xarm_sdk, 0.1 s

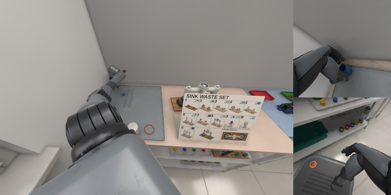R 190 -65 478, -37 37 -85, 90 -9 -43, 96, tips 17 -13 122, 29 106 123, 6 107 125, -18 107 121. L 308 871 873, 1 0 -100, 2 -100 0, 46, tips 17 -16 123, 26 -78 125, 6 -78 125, -13 -40 67. Base. Head 54 46. Camera 98 66 1465, 41 56 -72, 81 -59 0
right.set_servo_cartesian([190.3, -64.9, 478.0, -153.2, -17.6, 75.7])
right.set_gripper_position(850)
right.move_thumb(16.9, -12.7, 121.9)
right.move_index(29.1, 106.0, 123.5)
right.move_middle(5.6, 107.1, 124.6)
right.move_ring(-18.0, 106.9, 121.1)
left.set_servo_cartesian([308.5, 870.9, 872.8, -179.8, -0.7, 1.1])
left.set_gripper_position(408)
left.move_thumb(16.7, -15.6, 123.3)
left.move_index(26.4, -78.2, 124.6)
left.move_middle(5.6, -78.2, 124.7)
left.move_ring(-13.1, -40.4, 67.1)
base.move(0.0, 0.0, 0.0)
head.move(54.0, 45.8)

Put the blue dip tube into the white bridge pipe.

right.set_servo_cartesian([190.2, -65.0, 478.0, -153.2, -17.6, 75.7])
right.move_thumb(16.8, -12.7, 121.9)
right.move_index(29.1, 105.9, 123.5)
right.move_middle(5.6, 107.0, 124.6)
right.move_ring(-18.0, 106.8, 121.1)
left.set_servo_cartesian([309.0, 870.7, 871.2, -179.7, -0.7, 1.1])
left.set_gripper_position(407)
left.move_thumb(16.8, -15.8, 123.3)
left.move_index(26.3, -78.1, 124.3)
left.move_middle(5.6, -77.6, 125.2)
left.move_ring(-13.1, -40.4, 67.2)
head.move(53.9, 45.8)
